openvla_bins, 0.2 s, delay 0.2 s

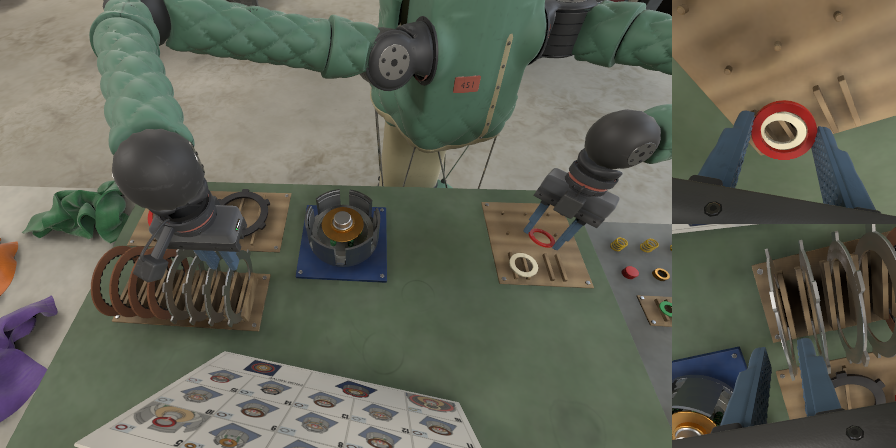R -182 60 531, 4 57 82, -100 -4 8, 22. L 410 21 646, -13 72 68, 72 54 -44, 47. Camera 629, -5 -57 -82

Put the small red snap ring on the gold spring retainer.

129 128 128 128 128 128 52 93 121 124 133 131 125 87
